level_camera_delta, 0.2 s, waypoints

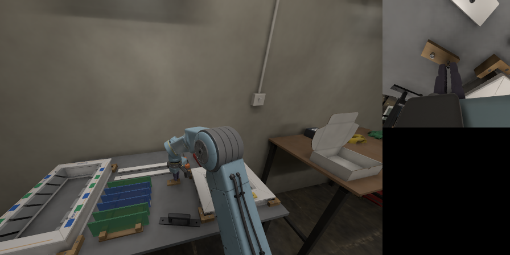R -82 519 521, 0 100 0, 53 0 84, 7. Camera 557, 0 40 92, 100 0 0

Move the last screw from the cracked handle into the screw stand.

R500510500500500500493
